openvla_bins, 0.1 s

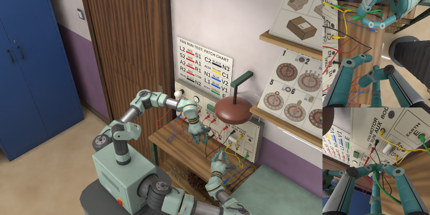R 344 259 1798, 30 -65 70, 5 74 67, 6, tips 0 -11 146, 9 5 146, -11 6 146. L 225 202 1820, 29 84 47, -21 53 -82, 28, tips 0 -28 102, 17 -9 146, -17 -10 147. Base. Camera 1551, -7 -77 -63

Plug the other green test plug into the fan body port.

142 122 125 127 144 140 19 128 130 126 126 127 126 130 127 126 118 132 125 128 132 141 51 128 128 128 128 128 128 128 128 128 128 128 128
